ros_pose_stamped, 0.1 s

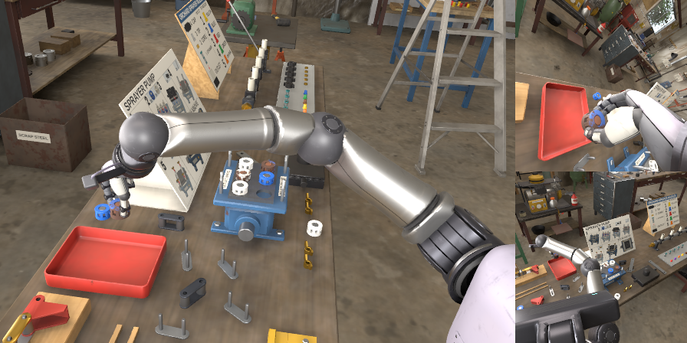R 611 -357 188, 0 1 -100, 40 -92 -1, 27, tips 13 19 104, 20 58 105, 6 59 105, -9 36 47. Base. Camera 560 324 677, -23 -82 -52, -97 22 8
pose: {position: {x: 0.6114, y: -0.3569, z: 0.1883}, orientation: {x: -0.979, y: -0.204, z: 0.002, w: 0.004}}
gripper: {position: 0.0270}
thumb: {thumb_x: 0.0132, thumb_y: 0.0189, thumb_z: 0.1042}
index: {index_x: 0.0203, index_y: 0.0583, index_z: 0.1051}
middle: {middle_x: 0.0055, middle_y: 0.0587, middle_z: 0.1050}
ring: {ring_x: -0.0090, ring_y: 0.0361, ring_z: 0.0469}
base: {forward: 0.0000, left: 0.0000, turn_left: 0.000}

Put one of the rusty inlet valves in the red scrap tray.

pose: {position: {x: 0.6275, y: -0.3925, z: 0.1600}, orientation: {x: -0.974, y: -0.225, z: 0.000, w: -0.001}}
gripper: {position: 0.0120}
thumb: {thumb_x: 0.0138, thumb_y: 0.0350, thumb_z: 0.1001}
index: {index_x: 0.0191, index_y: 0.0503, index_z: 0.1031}
middle: {middle_x: 0.0052, middle_y: 0.0511, middle_z: 0.1029}
ring: {ring_x: -0.0091, ring_y: 0.0361, ring_z: 0.0468}
base: {forward: -0.0001, left: -0.0001, turn_left: 0.000}
